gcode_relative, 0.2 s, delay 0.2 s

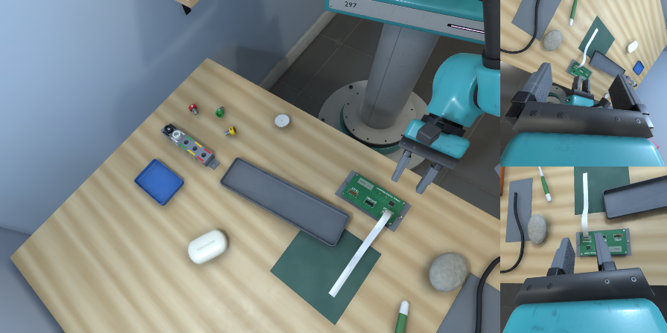R 600 112 824, 78 -8 -62, -11 -99 0, 34. L 641 226 1011, 50 -24 -83, 21 -90 39, 94. Camera 885 28 1394, -29 -32 -90, -46 87 -16

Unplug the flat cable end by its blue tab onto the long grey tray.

T1 G91 G1 X-2.9 Y1.3 Z-0.9 A0.2 B0.0 C-0.3 S34.4
T2 G91 G1 X0.0 Y0.1 Z0.0
